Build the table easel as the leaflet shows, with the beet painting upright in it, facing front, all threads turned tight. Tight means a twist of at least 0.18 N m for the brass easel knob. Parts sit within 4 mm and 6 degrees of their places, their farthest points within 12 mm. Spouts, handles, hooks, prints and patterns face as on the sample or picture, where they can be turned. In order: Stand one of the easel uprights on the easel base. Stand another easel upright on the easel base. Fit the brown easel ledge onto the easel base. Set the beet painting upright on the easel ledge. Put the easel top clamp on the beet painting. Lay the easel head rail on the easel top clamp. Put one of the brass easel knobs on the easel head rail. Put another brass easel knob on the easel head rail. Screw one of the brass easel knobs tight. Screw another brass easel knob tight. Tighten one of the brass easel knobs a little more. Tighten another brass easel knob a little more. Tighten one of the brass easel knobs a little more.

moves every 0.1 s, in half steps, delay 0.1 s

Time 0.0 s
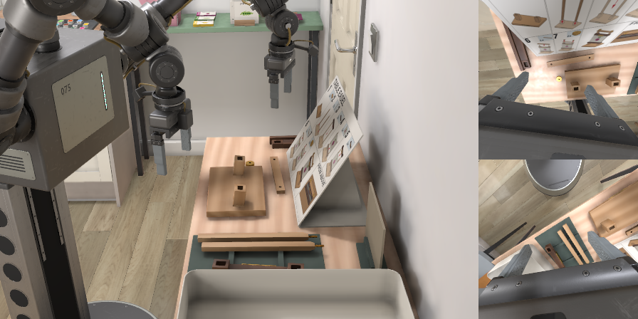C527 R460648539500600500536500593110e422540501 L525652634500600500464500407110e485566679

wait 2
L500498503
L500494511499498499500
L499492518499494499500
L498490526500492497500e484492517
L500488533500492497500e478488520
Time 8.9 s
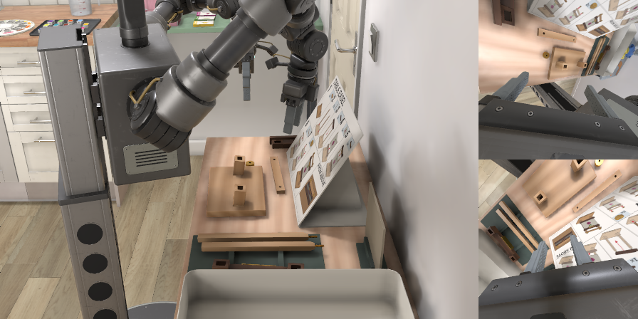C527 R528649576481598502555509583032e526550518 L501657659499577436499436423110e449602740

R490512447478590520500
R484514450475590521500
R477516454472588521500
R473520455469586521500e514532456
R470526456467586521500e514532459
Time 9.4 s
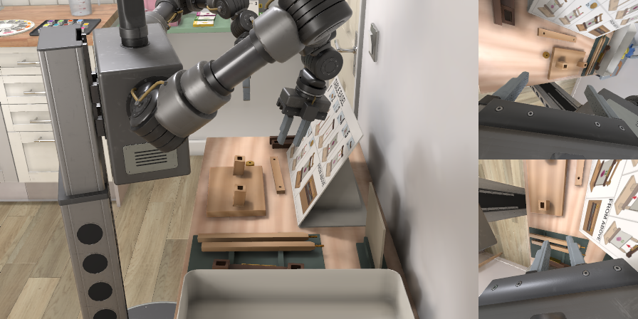C527 R523653563464593502593536512032e531559504 L501657659499577436499436423110e449602740

R469530457464586521500e524552451
R468534458461584518500e526560453
R468540458458582518500e520554461
R472548460455580518500
R475556460452578518500e523570467
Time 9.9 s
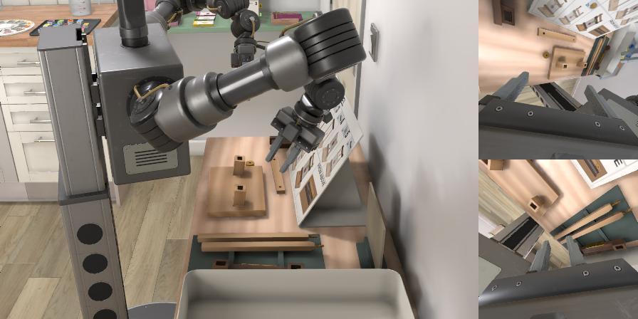C527 R515663552450586503563539433032e537573492 L501657659499577436499436423110e449602740

R483568459450576518500e526580472
R493582458451572517500e525588474
R505592460455562513500e524592484
R510596466461552510500
R512578476472534506500e517568497
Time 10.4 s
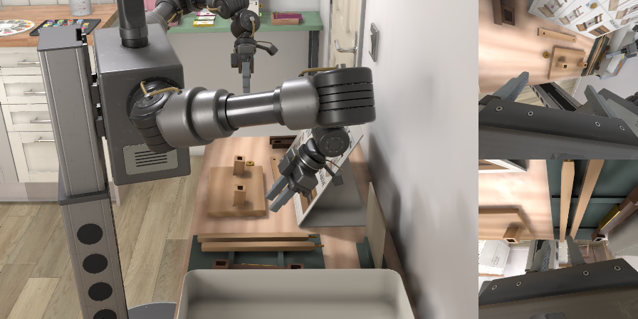C527 R514685541439579503506508401032e543596487 L501657659499577436499436423110e449602740

R511554486482520502500e511552497
R505528494e504532501
R501508499
hold
hold
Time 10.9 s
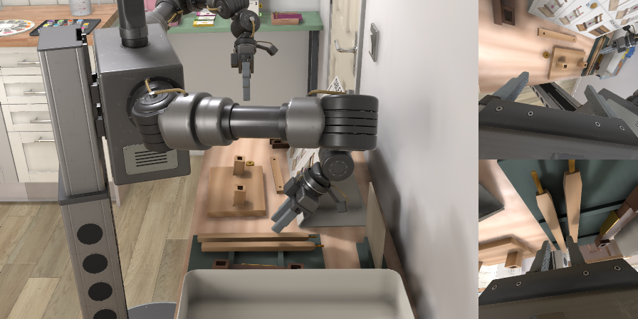C527 R515693539438579502497500400032e544603486 L501657659499577436499436423110e449602740

R492510500
R483520500
R475530501
R472534501
R477530501
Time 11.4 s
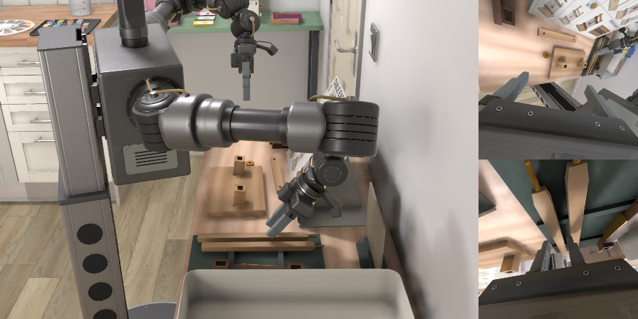C527 R510698540438579502497500400032e545608487 L501657659499577436499436423110e449602740

R486520500
hold
R497502500
hold
R499500499500500500468
hold
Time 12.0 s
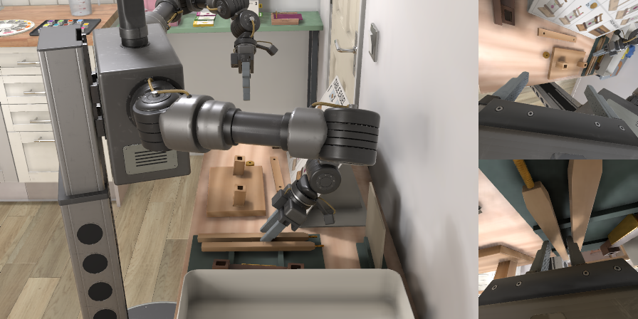C527 R508701540438579502497500400032e545610487 L501657659499577436499436423110e449602740

R500500500
hold
hold
hold
R500490500
R500470500
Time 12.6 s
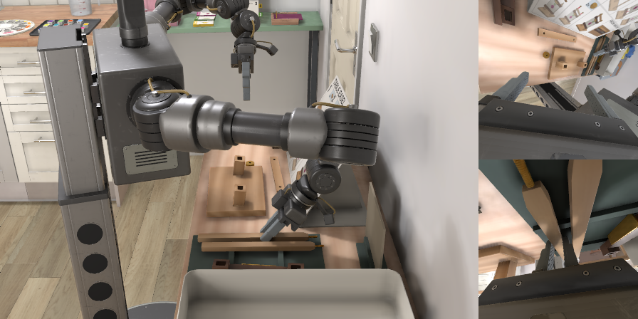C527 R508701540438579502497500400018e545610487 L501657659499577436499436423110e449602740

R500454500
R500448500
R499460499
hold
R500496500
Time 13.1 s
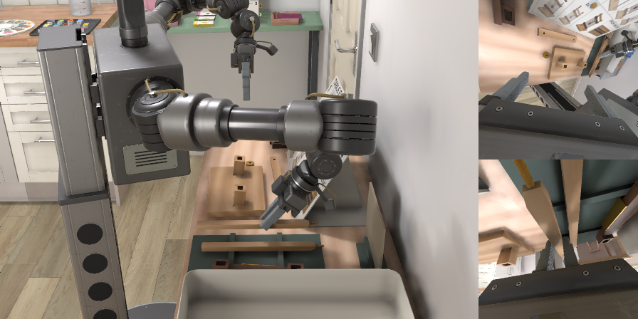C527 R508691540439579502497500400018e543604484 L501657659499577436499436423110e449602740

hold
hold
R496488513508494500500
R492476526518486498500
R489460547531474496500e500472514
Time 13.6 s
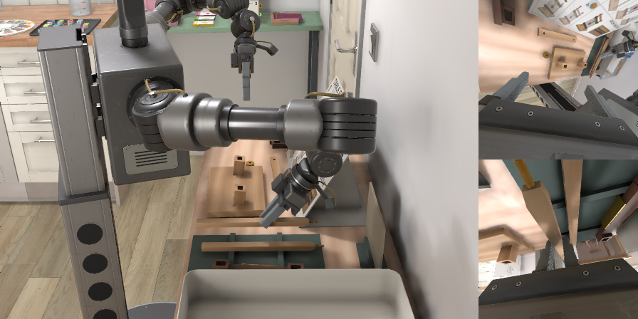C527 R508689541439579503501504400018e543603484 L501657659499577436499436423110e449602740

R486448567539464496500e506468522
R491440582547456494500e508470535
R496442589551454493500
R503444593551452493500
R508446593551450493500
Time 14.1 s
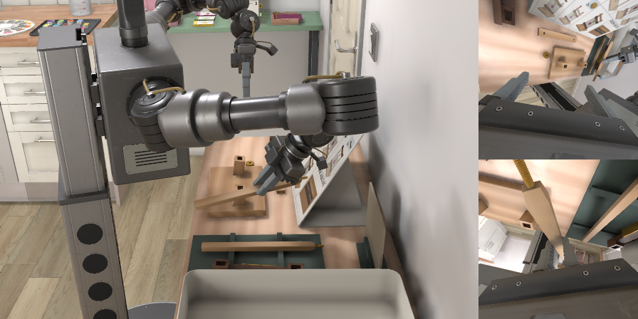C527 R506675561441580512537540416018e546595494 L501657659499577436499436423110e449602740

R513450592551448493500
R514452587551448493500e509478552
R517454582551448493500e504476554
R518456574551446493500e503478552
R517458566551444496500e501482551
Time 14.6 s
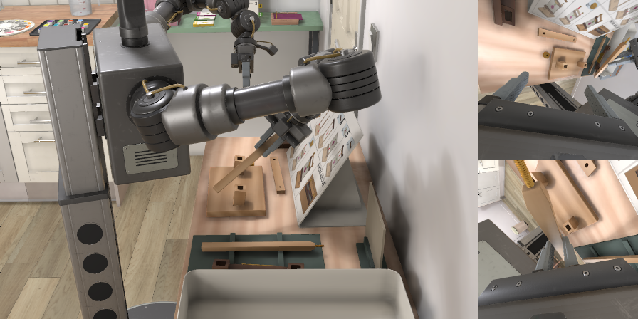C527 R510662584438576519570564469018e548589509 L501657659499577436499436423110e449602740

R514460560551444496500
R513462553551442496500
R510464548552442497500
R504468539551442499500
R497472535552440500500
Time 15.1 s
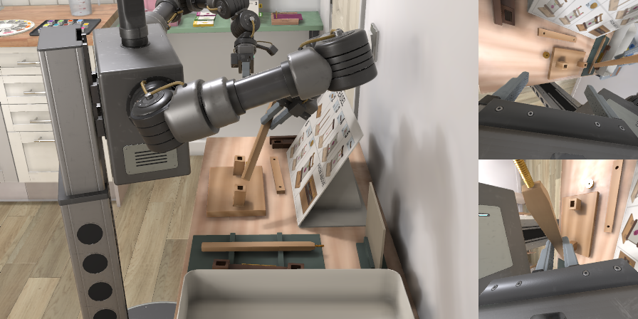C527 R513652599431570519571560538018e547584522 L501657659499577436499436423110e449602740

R488476533552440503500
R481482532553442506500
R474488533551444507500
R467494538551446510500
R462502546548448513500
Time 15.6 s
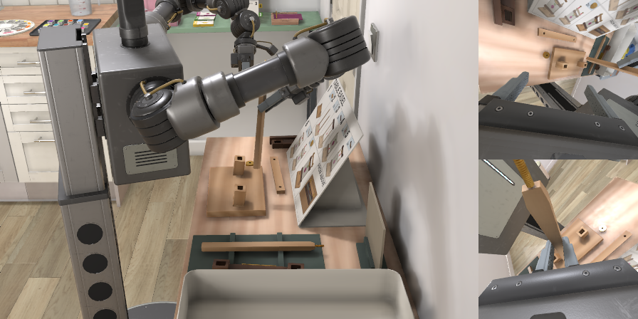C527 R509647608421560510533529590018e546583536 L501657659499577436499436423110e449602740

R462508552544454514500
R470510546533466512500
R481508534523478508500
R491504516511490505500
hold
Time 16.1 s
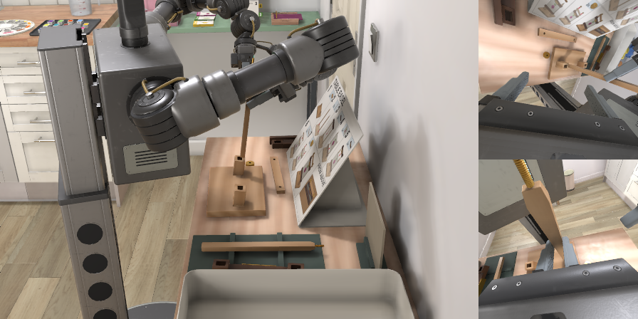C527 R501649620414550500500501600018e544588551 L501657659499577436499436423110e449602740

hold
hold
hold
R499504501
R497508500
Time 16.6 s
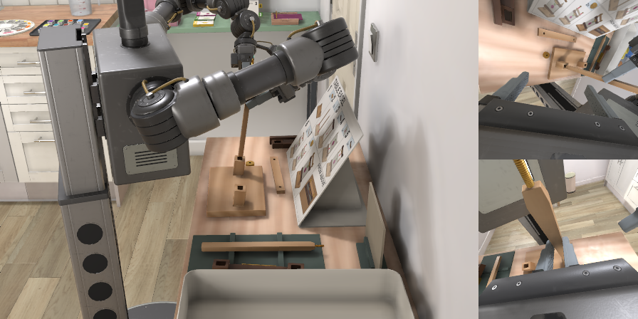C527 R501649620413550500500500600018e544589551 L501657659499577436499436423110e449602740

R499510499500500497500
R499510499
R497510500
R497510500
R499508499
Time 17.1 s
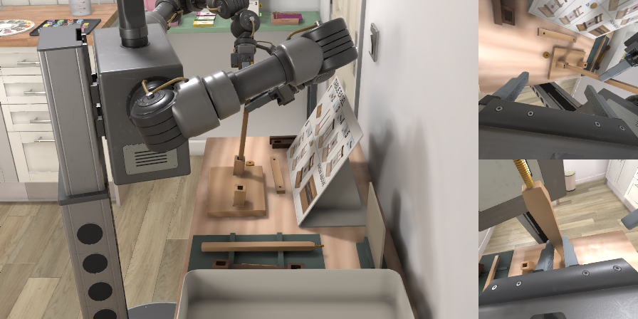C527 R501651620414551500500500600018e544590551 L501657659499577436499436423110e449602740

R500510500
R500512500
R499514499
R499514499
R499514499498502496500
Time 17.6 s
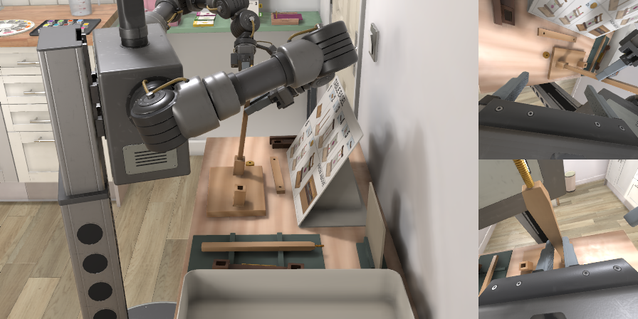C527 R500653620413550500500500600018e545591552 L501657659499577436499436423110e449602740

R497516500
R499516499
R500516500
R500516500
R499516499
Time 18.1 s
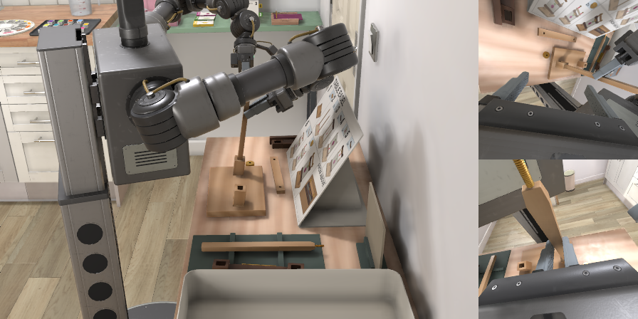C527 R500656620414550500501500600018e545592552 L501657659499577436499436423110e449602740

R499518499
R499518499
R500516500
R500516500
R499516499
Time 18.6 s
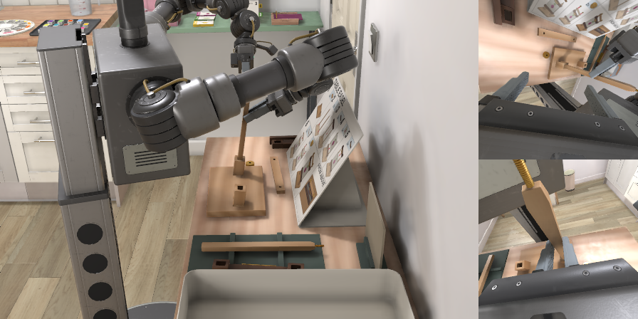C527 R499659620414550500500500600018e545594553 L501657659499577436499436423110e449602740

R499516499
R499516499
R500516500
R500516500
R500516500
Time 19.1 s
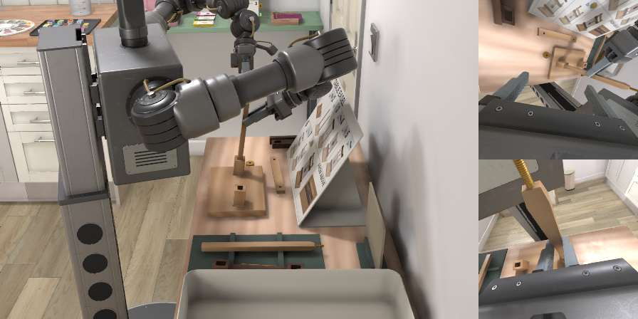C527 R499662620414550500500500600018e545595553 L501657659499577436499436423110e449602740

R499520499500500494500
R501500501500500500500
R501500501500500497500
R500500500
hold
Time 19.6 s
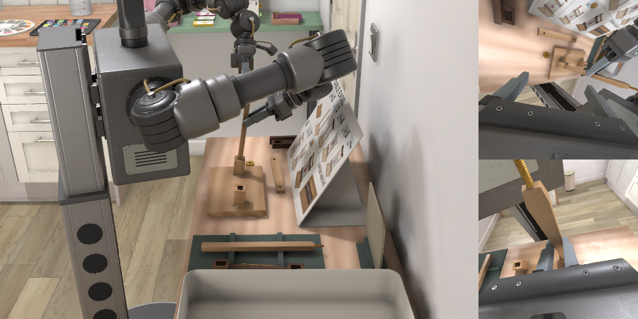C527 R499662620414550500500500600018e545595554 L501657659499577436499436423110e449602740

hold
hold
R503502500500500497514
hold
hold
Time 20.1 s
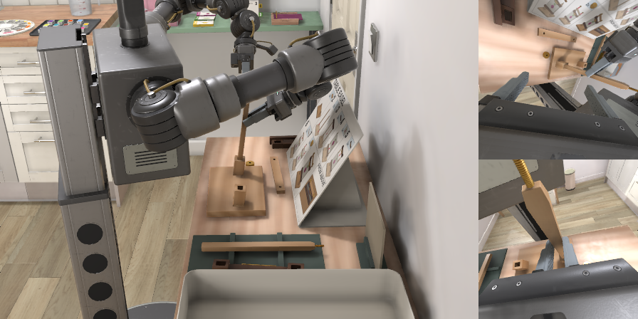C527 R499662620414551500500500600028e545595553 L501657659499577436499436423110e449602740

R500500500500500497500
hold
R503496500
R510492498
R525486499
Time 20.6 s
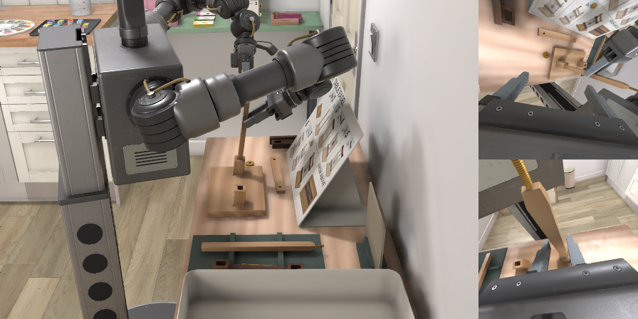C527 R500661620415552500500500600032e545594553 L501657659499577436499436423110e449602740

R542476499
R542476479486510498500
R528484447464528494500
R515492420449542493500
R509498406442550492500
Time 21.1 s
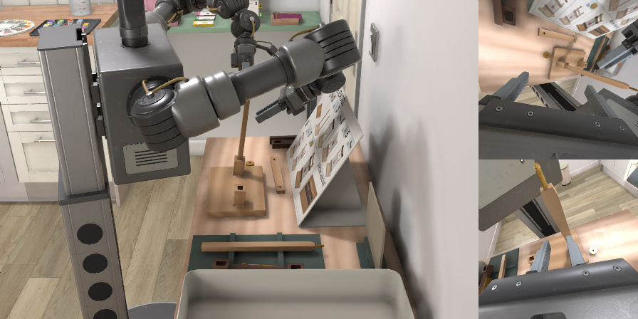C527 R508657610416555503518522596032e546589543 L501657659499577436499436423110e449602740

R506502401436554492500
R501504400436556495500
R499506402438556496500
R499508402439558498500
R499510402438558499500
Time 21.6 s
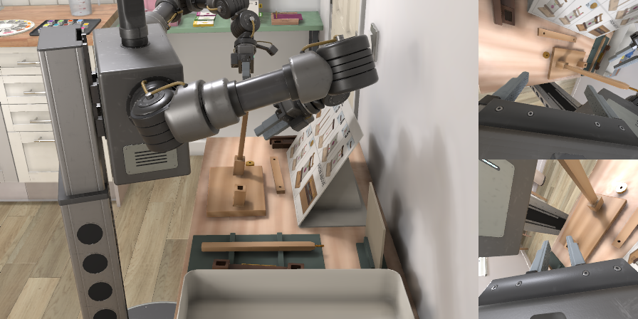C527 R509658584423563512560564548032e548588512 L501657659499577436499436423110e449602740

R499514402439560500500
R499518405441560502500e476502403
R497522407439560503500e473502412
R497530410438560505500e474506423
R499540414438562505500e474512431
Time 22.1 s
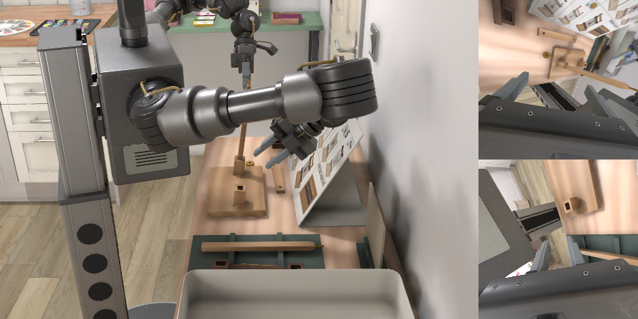C527 R508663559430569516564572472032e541590487 L501657659499577436499436423110e449602740

R502548422435560505500
R505554433435558505500
R512562440435558502500
R520570444434558501500
R528570447436554498500
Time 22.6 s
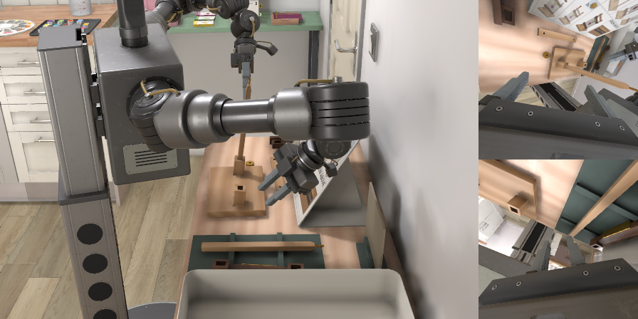C527 R510679541435575511528536411032e539596478 L501657659499577436499436423110e449602740

R537570447440550496500e511536503
R536556457455540496500
R526542467469528495500
R516522480482514496500
R507508493
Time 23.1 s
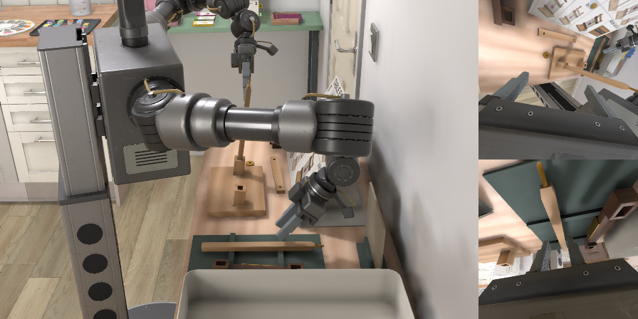C527 R518692530439579502497500400032e541602479 L501657659499577436499436423110e449602740

hold
hold
R499500501
R490510502
R482522502
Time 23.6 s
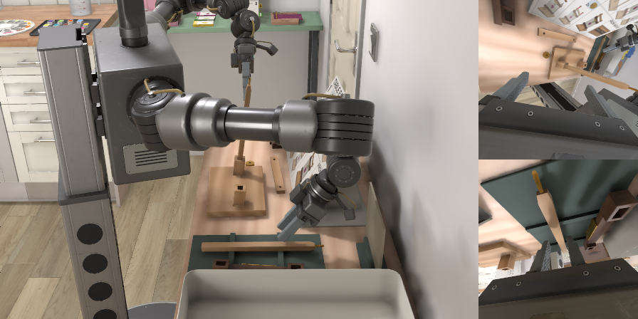C527 R517693530439579502497500400032e541603480 L501657659499577436499436423110e449602740

R475532501
R473536502
R476530502
R483520500
hold
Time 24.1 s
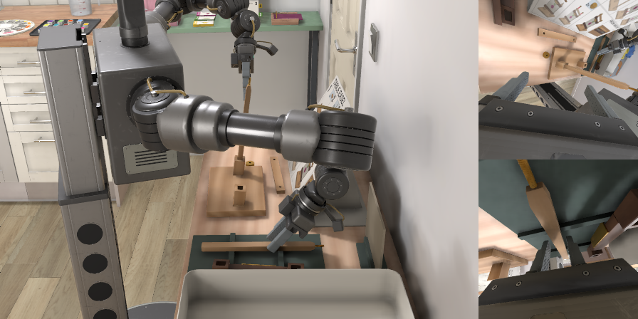C527 R511701531439579502497500400032e542609480 L501657659499577436499436423110e449602740

R497502500
hold
R500500500500500500468
hold
hold
hold
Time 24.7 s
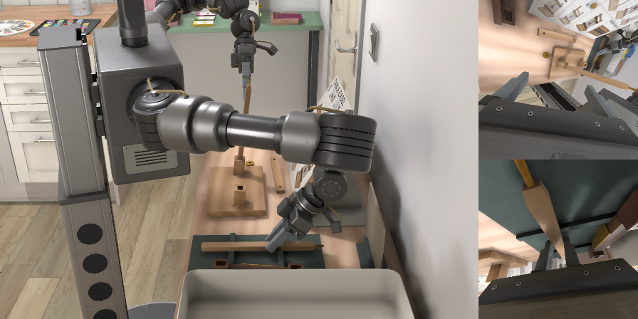C527 R511701531439579502497500400018e542609479 L501657659499577436499436423110e449602740

R500490500
R500470500
R500454500
R497448500
R499460499
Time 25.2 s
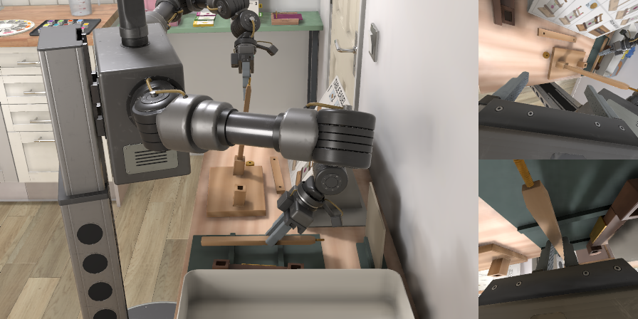C527 R511694531439580502497500400018e540604477 L501657659499577436499436423110e449602740

R500482500
hold
R500500500
hold
R499494501504496501500
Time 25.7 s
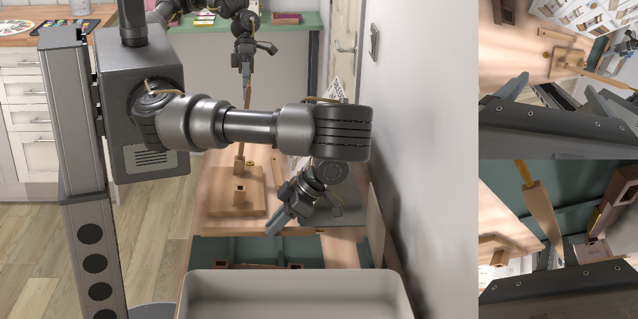C527 R511691531439579502497500400018e540603477 L501657659499577436499436423110e449602740

R497486506509488503500
R496474510518476504500e500482511
R493460516530460506500e502472516
R492452520538450509500e503472517
R491448524544446511500e505472518
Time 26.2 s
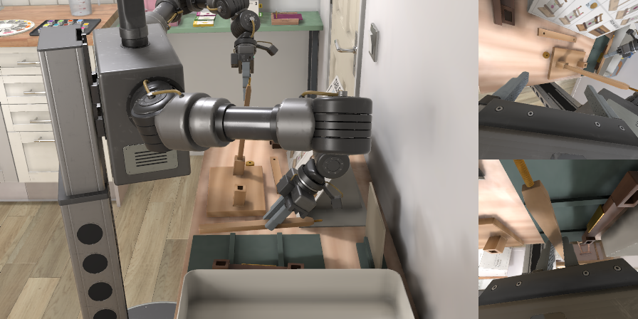C527 R510684533436577501519517403018e540598479 L501657659499577436499436423110e449602740

R492450526548444510500
R497452527551444510500
R497454527551444510500
R498456528551444510500
R501456531553446508500
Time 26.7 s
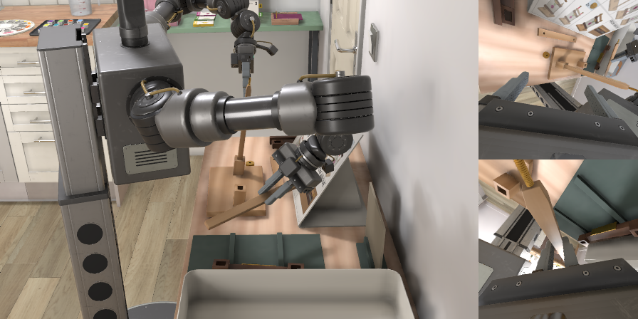C527 R509671540430571499558557441018e541592485 L501657659499577436499436423110e449602740

R502456532553448508500
R500458533555450508500e501474525
R500460535555450508500
R500462538555450508500
R498462540557450510500
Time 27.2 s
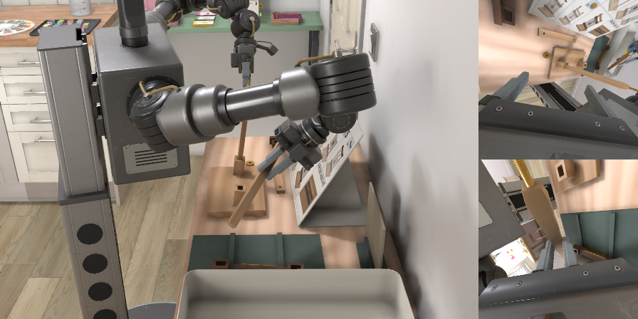C527 R509660549425567499566574507018e542585492 L501657659499577436499436423110e449602740

R498464542558452508500
R496466543558454508500
R493470545558454511500
R490474548558456511500
R486480553561456511500
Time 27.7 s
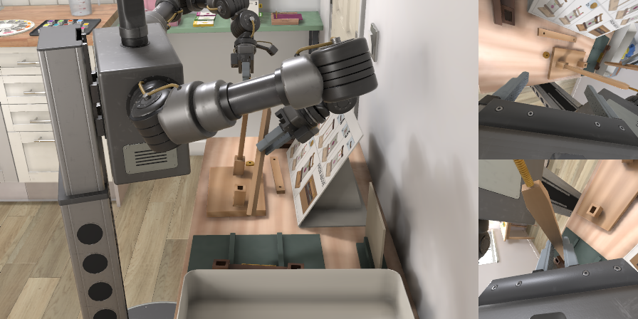C527 R508651561421561499543558569018e544583501 L501657659499577436499436423110e449602740

R482484554563458512500
R479488554560460512500e511510538
R477496553557464513500e511514538
R479500546548472510500
R484502534534480508500
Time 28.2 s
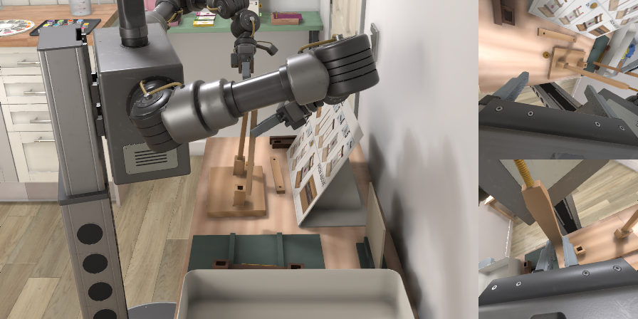C527 R503648575415553500507513599018e547586511 L501657659499577436499436423110e449602740

R491502519520490505500
R496500507509496503500
R499500501
hold
hold
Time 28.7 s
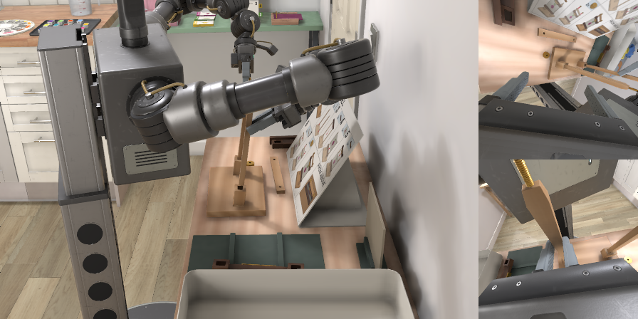C527 R501648579413550500500500600018e548588513 L501657659499577436499436423110e449602740

R499502499
R499506499
R499508499
R499510499499500501500
R499510499
R499510499
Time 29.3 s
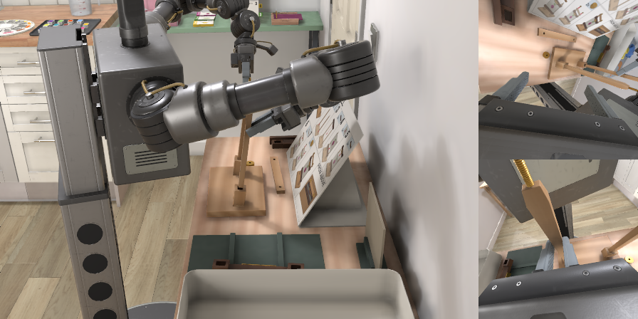C527 R501650579413550500500501600018e548589513 L501657659499577436499436423110e449602740

R497510500
R497510500
R499510499
R499512499
R497514500
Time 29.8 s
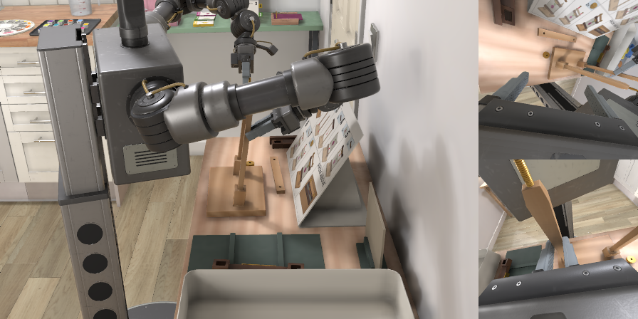C527 R500653579413549500500500600018e549591514 L501657659499577436499436423110e449602740

R497516500500500497500
R497516500
R497516500
R499516499
R499514499
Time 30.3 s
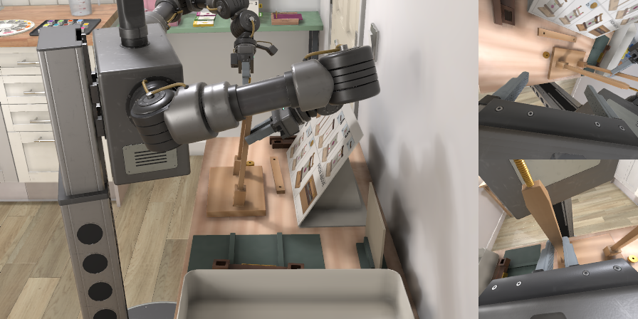C527 R500655579413550500500500600018e549592514 L501657659499577436499436423110e449602740

R497514500
R497516500
R497516500
R497516500
R499516499
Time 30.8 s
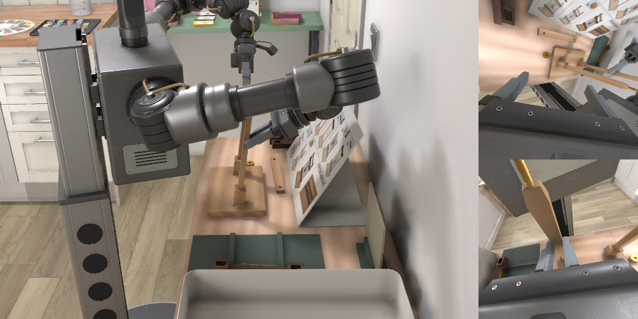C527 R500658579413550500500500600018e549594515 L501657659499577436499436423110e449602740

R499516499
R497516500
R497516500
R497516500
R499516499
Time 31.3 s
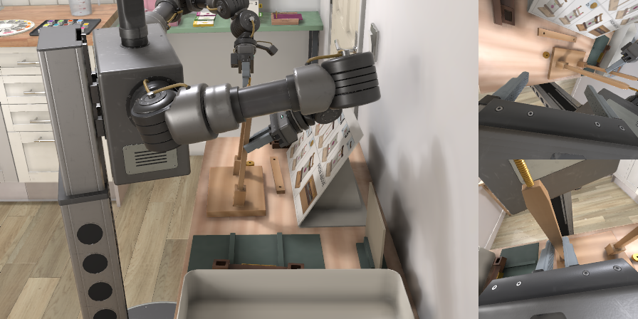C527 R499661579413550500500500600018e550595516 L501657659499577436499436423110e449602740

R499516499
R497518500
R500500500500500500500
R500500500500500497500
hold
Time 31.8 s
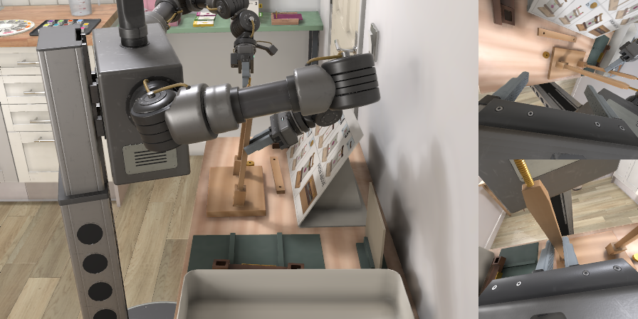C527 R499662579413549500500500600018e550596516 L501657659499577436499436423110e449602740

hold
hold
hold
R500500500500500497514 L504504501503510491460
L509508503505524483460
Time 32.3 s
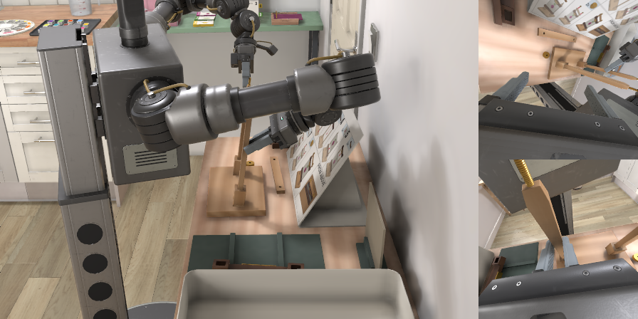C527 R499662579413550500500500600018e550595516 L502657659499577436496436423110e449602740

R508496500 L516516507509542473460
R520490499 L523524508513556463460
R535478500 L527530509514568456465
R545464499 L529532510516574454500e548484482
R537430499499502499500 L530534512516580454500e550482479
